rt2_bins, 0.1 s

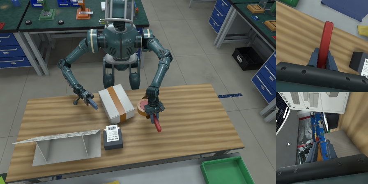R 540 -194 119, 75 66 -5, -3 -4 -100, 24. L 708 196 179, 44 11 -89, 24 -97 0, 22. Base. Camera 1234 -10 1167, -61 10 -79, 9 99 5

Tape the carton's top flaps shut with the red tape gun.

0 128 128 128 128 128 128 198 128 128 128 128 128 128 255 129 128 128
